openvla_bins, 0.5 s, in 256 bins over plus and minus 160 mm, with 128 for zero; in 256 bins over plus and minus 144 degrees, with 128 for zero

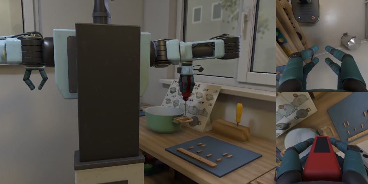R 262 -11 1232, -2 99 16, 11 16 -98, 35, tips 19 -26 130, 19 26 130, -19 25 131, -19 -26 131. L -484 -26 1071, -1 99 17, -96 3 -26, 16, tips 19 16 131, 19 -16 131, -19 -16 131, -19 16 131. Base. Camera 446, 1 -99 -16

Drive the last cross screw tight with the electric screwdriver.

128 132 129 128 128 128 46 128 128 128 128 129 128 128 128 128 128 128 128 127 128 128 128 128 128 36 128 128 128 128 128 128 128 128 128 128 128 128 128 128 128
